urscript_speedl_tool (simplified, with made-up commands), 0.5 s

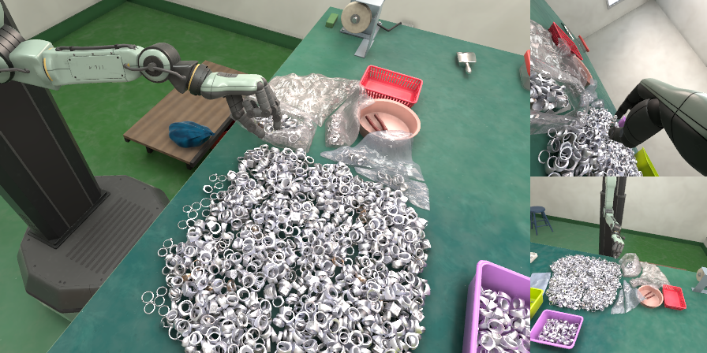R 32 524 582, 53 76 -38, 84 -52 14, 10, tips 19 35 148, 21 76 150, 8 54 79, -14 51 70. Camera 649, 4 77 64, 100 -5 0

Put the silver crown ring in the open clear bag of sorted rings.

speedl(in_tool([0.094, 0.020, -0.013, -0.02, 0.09, 0.42]), a=5)
rq_move(255)
set_thumb([0.000, 0.000, 0.000])
set_index([0.000, 0.000, 0.000])
set_middle([0.000, 0.000, 0.000])
set_ring([0.000, 0.000, 0.000])
